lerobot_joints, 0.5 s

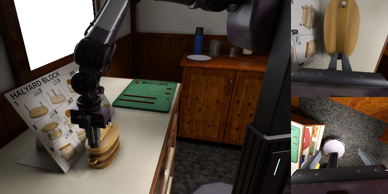R joints 137 34 -123 108 -76 35 157, 457 -165 1242, 0 0 -100, 0 -100 0, 110. L joints 0 99 -135 74 48 20 77, -124 677 959, 0 0 -100, -43 -90 0, 12. Torso joints 880. Base. Camera -689 613 1371, 89 -16 -42, -18 -98 0
{"right_j1.pos": 136.9, "right_j2.pos": 34.5, "right_j3.pos": -122.9, "right_j4.pos": 107.7, "right_j5.pos": -75.5, "right_j6.pos": 34.5, "right_j7.pos": 156.5, "right_grip.pos": 100, "left_j1.pos": -0.2, "left_j2.pos": 98.8, "left_j3.pos": -134.5, "left_j4.pos": 73.9, "left_j5.pos": 48.1, "left_j6.pos": 19.9, "left_j7.pos": 76.5, "left_grip.pos": 11, "t1.pos": 880.0, "forward.pos": 0.0, "left.pos": 0.0, "turn_left.pos": 0.0}

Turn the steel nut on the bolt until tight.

{"right_j1.pos": 136.8, "right_j2.pos": 34.4, "right_j3.pos": -122.9, "right_j4.pos": 107.7, "right_j5.pos": -75.4, "right_j6.pos": 34.4, "right_j7.pos": 156.7, "right_grip.pos": 100, "left_j1.pos": -14.5, "left_j2.pos": 96.4, "left_j3.pos": -124.5, "left_j4.pos": 72.6, "left_j5.pos": 52.3, "left_j6.pos": 17.1, "left_j7.pos": 16.9, "left_grip.pos": 0, "t1.pos": 881.1, "forward.pos": 0.0, "left.pos": 0.0, "turn_left.pos": 0.0}
